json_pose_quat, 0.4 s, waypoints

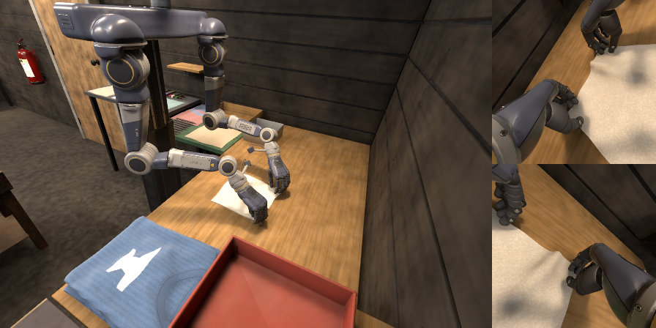R 458 -70 817, 5 0 -100, 100 -2 5, 11, tips 15 35 124, 21 60 125, 4 61 125, -13 56 122, -28 58 110. L 460 113 827, 2 -2 -100, -79 62 -3, 28, tips 15 -25 125, 21 -68 126, 4 -68 125, -13 -69 121, -28 -71 110. Base. Camera 674 -651 1469, -36 75 -55, 89 46 5
{"right": {"position": [0.458, -0.070, 0.817], "rotation": [0.017, 0.713, 0.701, 0.017], "gripper": 0.011, "thumb": [0.015, 0.035, 0.124], "index": [0.021, 0.060, 0.125], "middle": [0.004, 0.061, 0.125], "ring": [-0.013, 0.056, 0.122], "little": [-0.028, 0.058, 0.110]}, "left": {"position": [0.460, 0.113, 0.827], "rotation": [0.005, -0.438, 0.899, -0.014], "gripper": 0.028, "thumb": [0.015, -0.025, 0.125], "index": [0.021, -0.068, 0.126], "middle": [0.004, -0.068, 0.125], "ring": [-0.013, -0.069, 0.121], "little": [-0.028, -0.071, 0.110]}, "base": [0.000, 0.000, 0.000]}

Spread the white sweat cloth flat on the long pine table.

{"right": {"position": [0.458, -0.071, 0.816], "gripper": 0.012, "thumb": [0.015, 0.034, 0.124], "little": [-0.028, 0.059, 0.110]}, "left": {"position": [0.460, 0.114, 0.816], "rotation": [0.007, -0.438, 0.899, -0.014], "index": [0.021, -0.069, 0.126], "little": [-0.028, -0.070, 0.110]}}
